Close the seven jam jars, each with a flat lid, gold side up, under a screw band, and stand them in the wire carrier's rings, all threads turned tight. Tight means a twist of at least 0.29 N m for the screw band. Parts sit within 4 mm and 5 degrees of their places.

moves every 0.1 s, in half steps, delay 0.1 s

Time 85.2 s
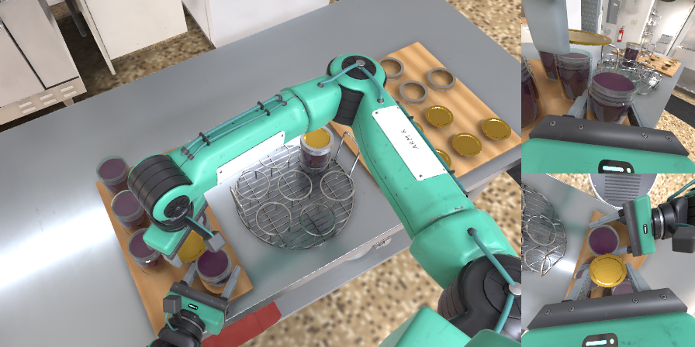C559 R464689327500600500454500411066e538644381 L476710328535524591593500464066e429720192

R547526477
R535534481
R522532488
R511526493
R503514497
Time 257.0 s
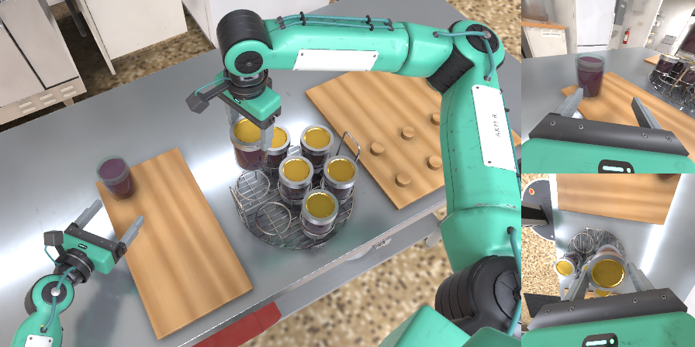C559 R491666374500600500427500569073e582632386 L419707356535524590593500463093e404689212

L462496535
R501494496 L482496526
L493496510
hold
hold
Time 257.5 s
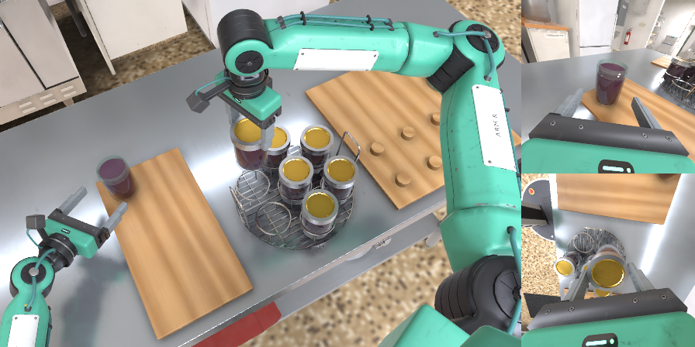C559 R491666374500600500427500569073e582632386 L412707363535524590593500464093e407690221

hold
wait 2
L499498498
hold
hold
L501498498
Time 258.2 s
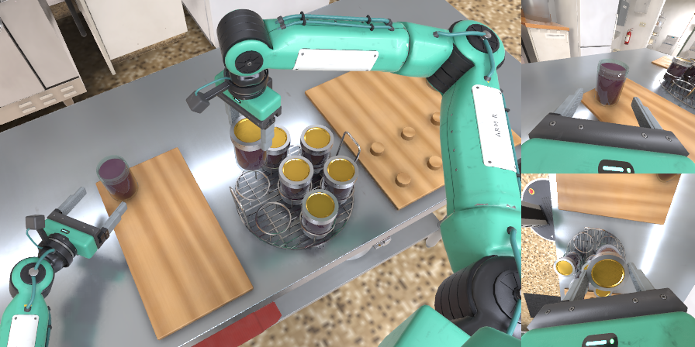C559 R491666374500600500427500569073e582632386 L411707363535524590593500464093e407690221

hold
R501498496
R499516496
R497538495
R497560495
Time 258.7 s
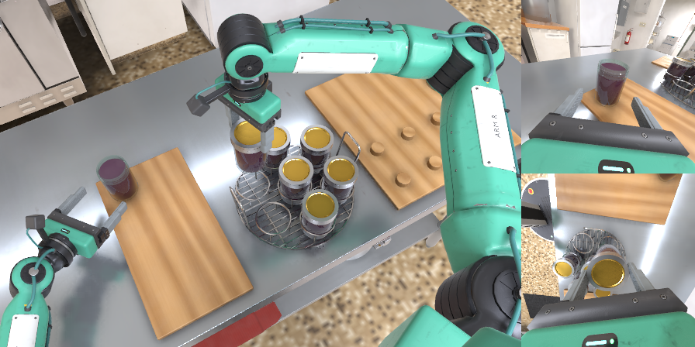C559 R491669374500600500427500569073e582633386 L411707363535524590593500464093e407690221

R499574496
R499570496
R501560496 L501496496
R501548496
R499542496
